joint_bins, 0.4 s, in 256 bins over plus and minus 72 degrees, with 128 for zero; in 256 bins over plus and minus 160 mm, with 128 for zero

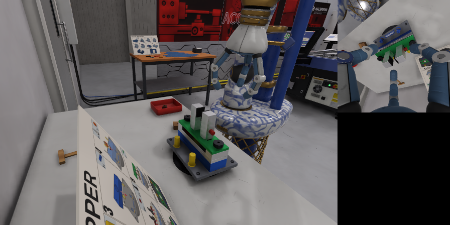R joints -46 19 -25 79 3 86 10, 468 189 253, -1 -9 -100, 98 20 -3, 69, tips 0 -42 145, 37 21 146, -37 21 145. Torso joints 487. Base. Camera 899 411 394, -60 -67 -44, -75 66 2

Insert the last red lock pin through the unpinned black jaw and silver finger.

126 125 129 128 127 130 131 124 128 128 128 128 128 128 128 128 128 128 128 128 128
